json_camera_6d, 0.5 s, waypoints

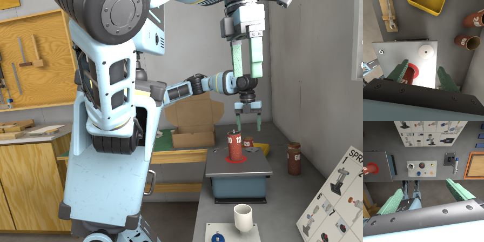R 141 -108 491, 12 97 22, 5 21 -98, 110. L 307 33 1020, 10 98 19, 90 -1 -43, 75. Base. Camera 531, -12 -97 -21
{"right": {"position": [0.141, -0.108, 0.491], "rotation": [0.991, -0.130, 0.021, 0.048, 0.211, -0.976], "gripper": 0.110}, "left": {"position": [0.307, 0.033, 1.020], "rotation": [0.420, -0.213, 0.882, 0.902, -0.010, -0.432], "gripper": 0.075}, "base": [0.000, 0.000, 0.000]}

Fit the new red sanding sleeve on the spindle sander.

{"right": {"position": [0.141, -0.108, 0.491], "rotation": [0.991, -0.130, 0.021, 0.048, 0.211, -0.976], "gripper": 0.110}, "left": {"position": [0.323, 0.099, 1.040], "rotation": [0.418, -0.242, 0.875, 0.901, -0.013, -0.434], "gripper": 0.075}, "base": [0.000, 0.000, 0.000]}
